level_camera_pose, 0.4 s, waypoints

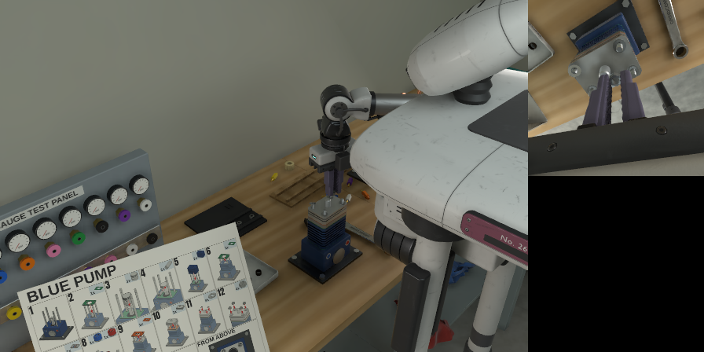R 141 719 1048, 0 100 0, 89 0 46, 12. Base. Camera 1751, -2 54 84, 100 3 0
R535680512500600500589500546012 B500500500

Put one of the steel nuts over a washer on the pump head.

R526681512500600500600500506009
